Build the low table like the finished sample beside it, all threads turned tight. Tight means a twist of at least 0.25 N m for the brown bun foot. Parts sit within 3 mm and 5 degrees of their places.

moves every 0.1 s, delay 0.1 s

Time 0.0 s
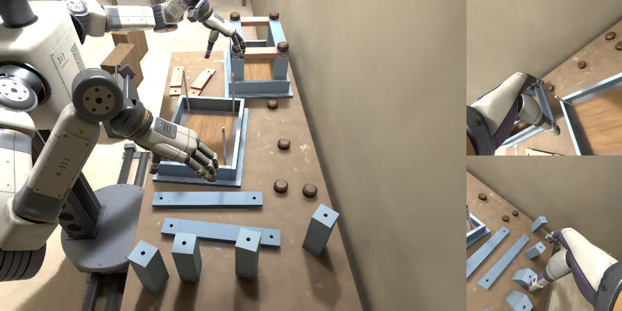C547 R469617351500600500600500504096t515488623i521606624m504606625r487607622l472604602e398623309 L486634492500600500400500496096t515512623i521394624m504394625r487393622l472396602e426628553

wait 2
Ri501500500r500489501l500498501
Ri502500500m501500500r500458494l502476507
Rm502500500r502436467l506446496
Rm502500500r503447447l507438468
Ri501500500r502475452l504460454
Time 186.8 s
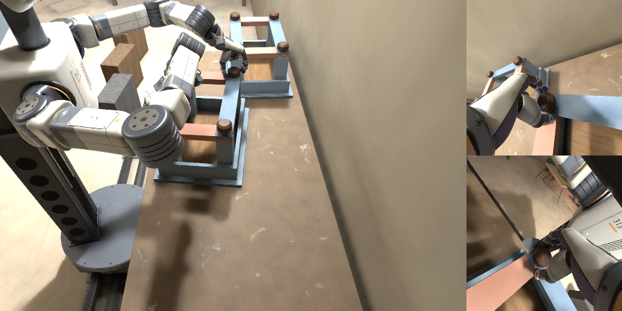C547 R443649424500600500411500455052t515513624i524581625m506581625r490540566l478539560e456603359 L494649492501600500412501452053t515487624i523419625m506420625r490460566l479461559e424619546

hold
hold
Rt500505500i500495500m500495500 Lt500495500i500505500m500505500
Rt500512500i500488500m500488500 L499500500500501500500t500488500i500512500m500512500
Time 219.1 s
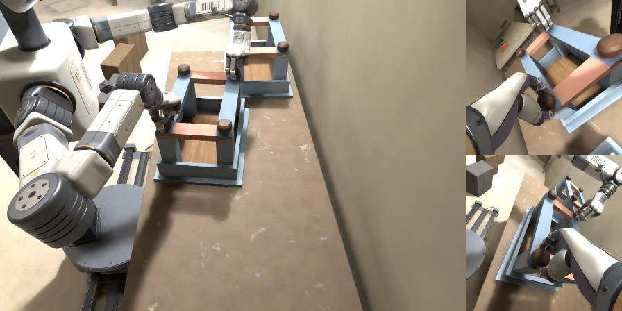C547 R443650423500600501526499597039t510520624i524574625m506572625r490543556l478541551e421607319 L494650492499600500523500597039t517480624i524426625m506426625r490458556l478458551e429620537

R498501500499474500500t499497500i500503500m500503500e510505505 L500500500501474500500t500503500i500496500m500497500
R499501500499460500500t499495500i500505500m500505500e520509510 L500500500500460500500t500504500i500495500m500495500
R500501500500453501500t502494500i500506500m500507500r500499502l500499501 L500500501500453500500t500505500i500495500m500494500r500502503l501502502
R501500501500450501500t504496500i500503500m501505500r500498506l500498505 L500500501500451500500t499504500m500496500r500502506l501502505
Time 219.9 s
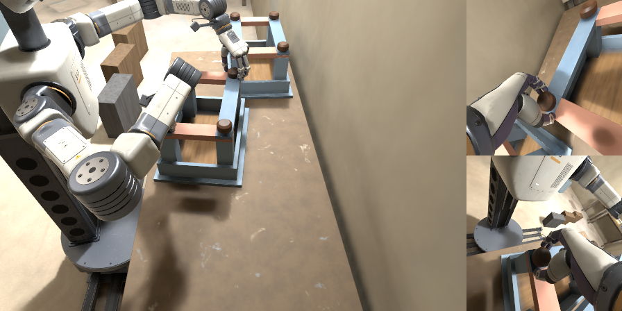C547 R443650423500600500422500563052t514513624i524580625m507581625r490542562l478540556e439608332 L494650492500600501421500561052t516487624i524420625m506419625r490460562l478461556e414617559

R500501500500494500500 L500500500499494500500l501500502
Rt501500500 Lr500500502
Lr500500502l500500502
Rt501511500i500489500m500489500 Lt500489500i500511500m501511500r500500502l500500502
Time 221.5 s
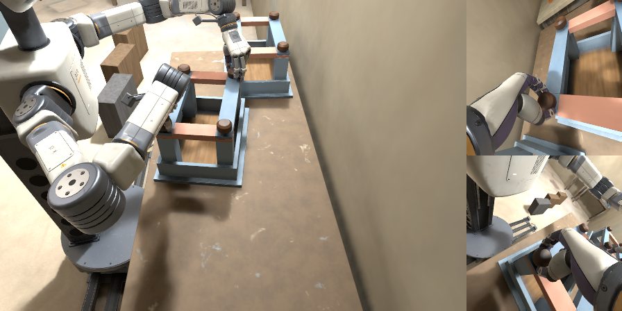C547 R443650423499600499455500589037t509521624i525572625m508574625r490540560l479540554e433609326 L494650492500600500453500588036t521478624i524426626m505428625r490460559l479461554e417620556

Rt513535488r500501498l500501498 Lt493467488r500499498l500499498
hold
R502500501500506499500 L500500500500507500500t492467488i498517495m501514495
R502500501500518499500t509534488r500501499l500501499 L500500500501518500500r500499499l500499499
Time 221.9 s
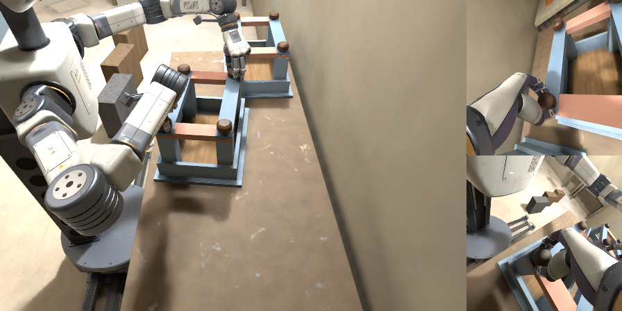C547 R443650423499600499458500591037t514521624i525572625m506574625r490541557l478541552e432609326 L494650492500600500455500589036t520478624i524427625m505427625r490459557l479460552e418620555

R502500501501522500500 L500500500500522500500
R502500500501513500500 L500500500500514500500t491467489i499518496m501515495r499499499
Rt508533489i497484496r500501499
L500500500t490467488r499499499l500499500
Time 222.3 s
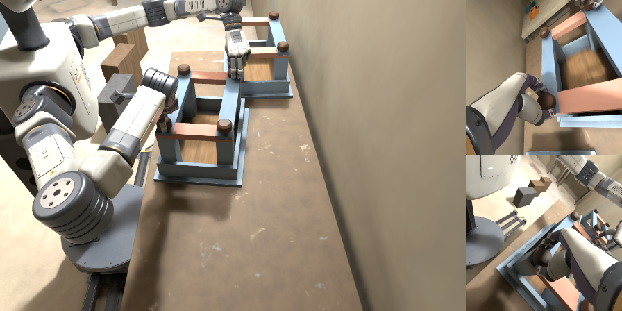C547 R442650423499600500477500597037t514521624i525572625m506574625r490542557l478542551e428610323 L494650492500600500474500597036t520478624i524426625m505427625r490458556l478459551e421621551

hold
R503500501500504500500t509532489i497485496m499483495 L501500500500504500500t489468489i498515496m502515495
R503500501500510500500 L502500500500509500500
R503500500500511500500e493497496 L502500500500511500500t488470489i497514496m502514495
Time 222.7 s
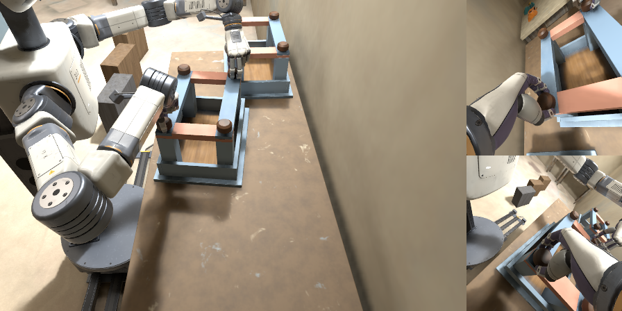C547 R442650423499600500480500598037t514521624i525571625m506574625r490543556l478542551e428610323 L493650492500600500477500597036t520478624i525428625m505427625r489457556l478458551e421621551

R503500501500507499500t509532490 L502500500500508500500i497513497
Rt509531490 Lt487470489
Rm499484495 Lt487469489m502515495
Ri497486497
L502500501500499500500t492482495i499508498m501509497
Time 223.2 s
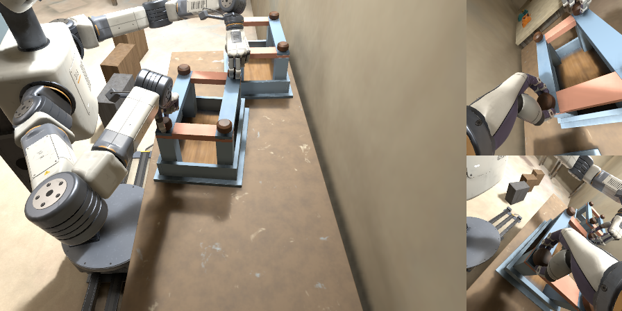C547 R442650423500600500487500599037t515521624i525571625m506574625r490543556l478542551e426609322 L493650491500600500485500599036t519478624i524428625m505426625r489457556l478458551e422622549

L502500501500493500500t499498500i500501500m500501500e496497506
Rt509530491 L503501501500482500500t500502500i500498500m499499500
L502501501500466500500t501504500i500496500m499497500
Rt509529491i497487496m499485495 L501501501500455500500t500508500i499492500m499492500r500501502l500501501e479488525
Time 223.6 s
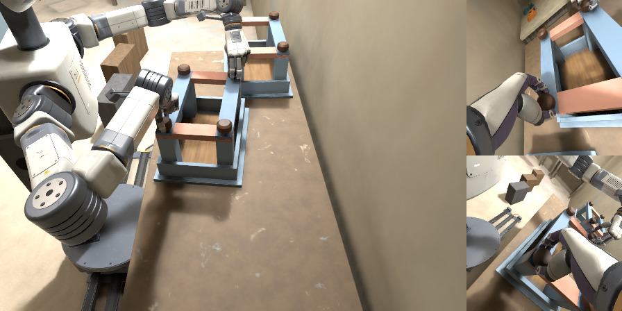C547 R442650423500600500488500599037t515521624i525571625m506574625r490543556l478542551e426609321 L493650491500600500472500596039t519481625i525427625m506425625r489457556l478458551e420621551

R503500500t508528491 L500500500500452500500t498508500i499492500m500492500r500502504l501502504
Ri497488497 L500500500500456500500t497505500i499494500m501496500r500501503l501502506
Rt508530491i497487497 L501500500499473499500t497501500i500499500m501501500r500501506l501501503
Rt509532489i497485496m499483494 Lt498499500i500501500m501502500l500500502
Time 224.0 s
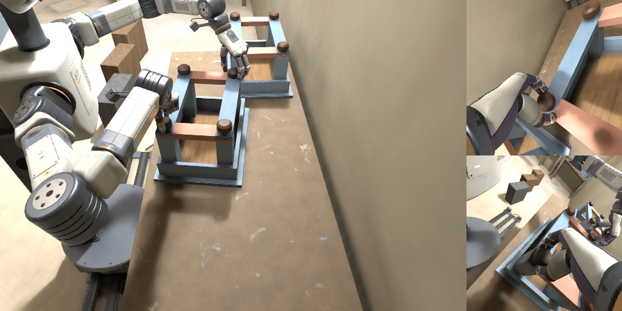C547 R442650423500600500488500599037t515521624i524572625m506574625r490543556l478542551e426610321 L493650492500600501419499559055t518488625i524419625m505417625r490459559l478460554e413615559

Rt509533489 Lr500500504l500500502
L501501500500500501500t499499500r500500502l500500503
Lr500500502l501500502
Lt499494500i500506500m500506500r500501502l501501502
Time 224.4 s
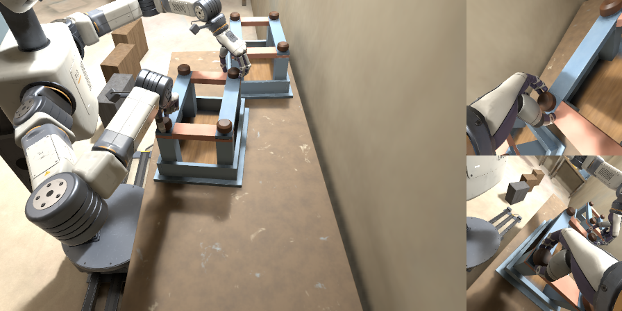C547 R442650423500600500487500599037t515521624i524572625m506574625r490543556l478542551e426609321 L494650492500600500414500551053t516487625i524419625m506419625r490459564l478460557e413614560

Lt500488500i500512500m500512500
Lt500488500i500512500m500512500
L501500500500501500500t500497499i499500500m500501499
L500501500500502500500t501488497i499504499m500505497r500500498l500499498
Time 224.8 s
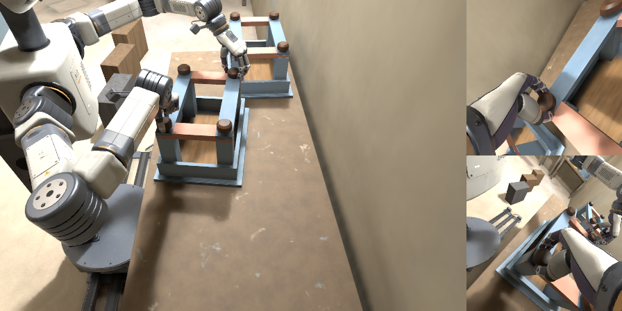C547 R442650423500600500487500599037t516521624i524572625m506574625r490543556l478542551e426609321 L494650491500600500414500551040t515480625i524426626m506425626r490460566l479461559e413614559

L500501500500504500500t502474492i498510497m500511495r500500497l501500497
L500500500500509500500t503468489i499516496m500515494
L501500500500518500500t502470490r500500497l501499498
L501500500500527500500t501468489i498519495m500519494r500500497l501499498
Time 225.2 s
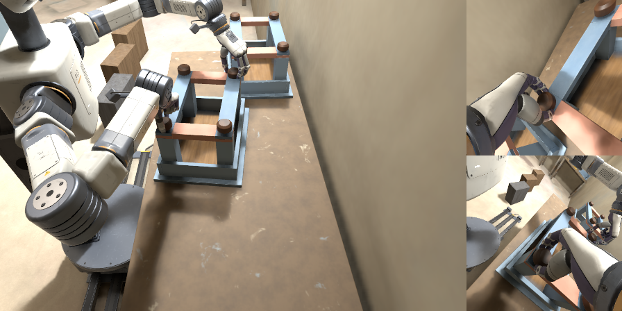C547 R442650423500600500487500599037t516521624i524572625m506574625r490543556l478542551e426609321 L494650492500600500418500557037t517478624i523426625m506425625r490460563l479461557e413615559

L500500499500535500500t498468489m500518495l501499498
L500500499500538500500t495468489m500517495r500500497l500500498
L499500499500527500500t490468489m500515496l500500498e510503488
L501500502500511500500t489468489i499515497m501516495r500499497l500500498
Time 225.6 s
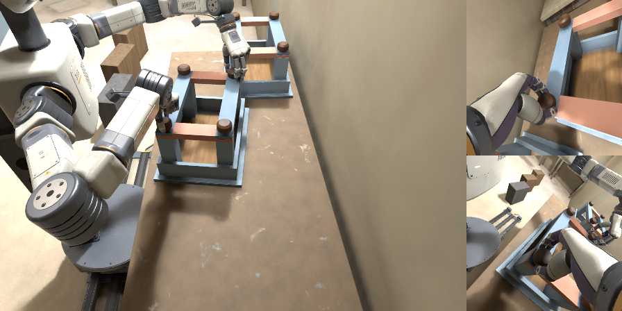C547 R442650423500600500487500599037t516521624i524572625m506574625r490543556l478542551e426609321 L493650491500600500452500588034t525477624i523429625m505427625r490460560l479460554e417620555

Lt488468489l500499498
Lt487468489r500499498
Rt506526493i497488497m500487496 Lt494476493i500511497m500512496
Rt502509498i499496499m500496499 Lt496492498i500504499m500504499r500500501
Rt500499500i500501500m500501500 Lt500501500i500499500m500499500l500501501
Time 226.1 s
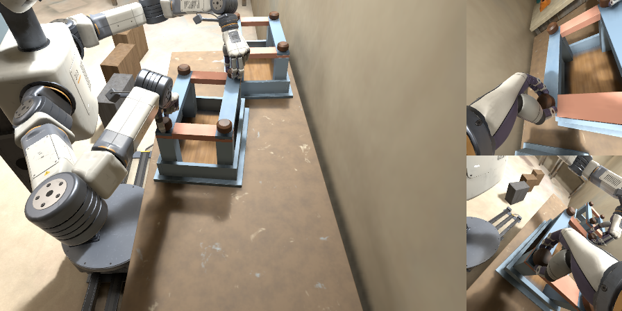C547 R442650423500600500488500599037t516521624i524572625m507574625r490543556l478542551e426609321 L493650491500600499460501592033t525477624i524429625m505427625r490459557l478459552e418620554

Rt500497500i500503500m499503500 Lt500503500i499497500m500497500
Rt500495500i500505500m499505500 Lt499505500i499495500m500495500
Rt500488500i499511500m500511500r500500503l501498502 Lt493513500i499487500m500488500r500500502l500500503
Rt500490500i499511500m500507500r500499504l500499503 Lt490513500i500487500m500491500
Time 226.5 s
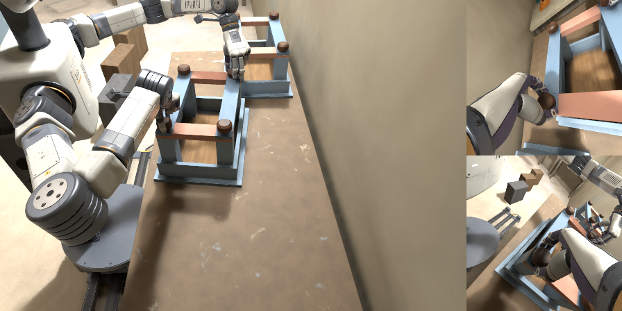C547 R443650423500600500489500599046t516517624i525576625m506578625r490543556l478542551e426609321 L494650491500600500461500592042t526481624i523425625m505423625r490459558l478460553e418620554

Rt500495500i499506500m500503500r500498507l501498506 Lt491508500i501493500m501495500r500499504l501500502
Rm500499500r500499504l500499503 Lt495502500i501500500m501500500r500500504l500500502
Ri500498500r499501504l501498503 Lt498499500
Rr500500502l501499503 Ll500500502
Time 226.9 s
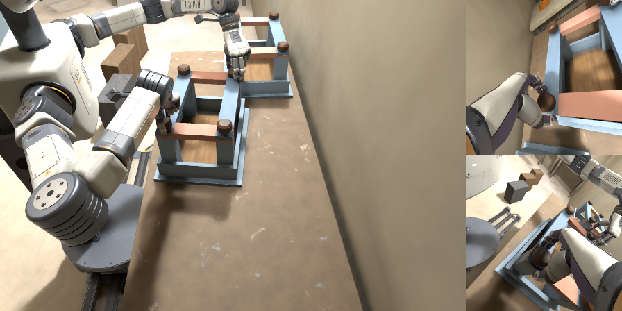C547 R443650423500600500489500599059t516509624i524584625m506584625r490541562l478540556e426609321 L494650492500600500461500592060t516491624i524416625m506416625r490459563l478460556e418620554

Rr500500502 Lt499499500r500500502
R500499500 Lr500500502l501500502
Rr500499501 L500499500
R500498500r500499501 L500498500
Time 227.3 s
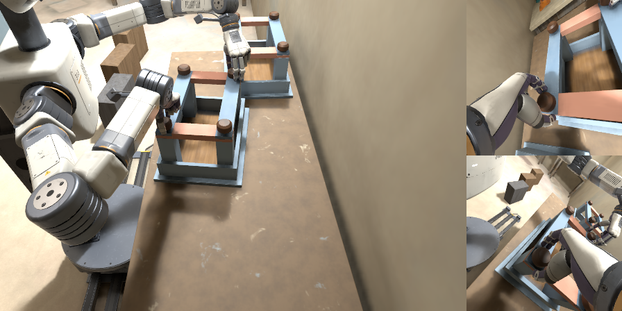C547 R443650423500600500489500599059t516510624i524583625m506583625r490541565l479539559e426609321 L494650492500600500461500592058t515490624i524417625m506416625r490459565l478460558e418620554

R501495500500501500500 L500495500500499500500l500501501
R502491500500502500500r500500501 L498490500500498500500
R505485500500504500500r500500501 L494485501500496500500
R509482499500507501500 L488482502500493500500
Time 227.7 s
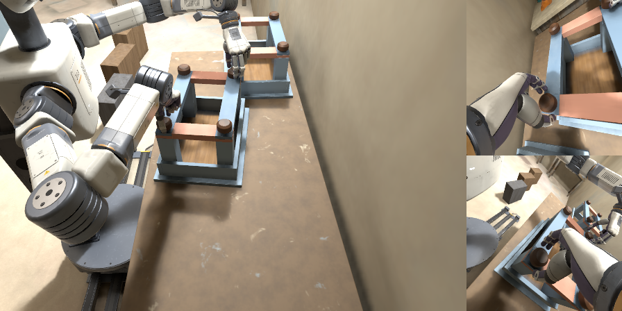C547 R444647423500600500491500600059t516510624i524583625m506583625r490540566l479539559e426609322 L493647492500600500459500591058t515490624i524417625m506416625r490459566l478461559e418619554

R515483499500512501500 L481483503500488500500
R521486498500515500500 L476487503500485500500
R526492498500517500500 L471492503500482500500
R529497498500518500500 L468497503500482500500
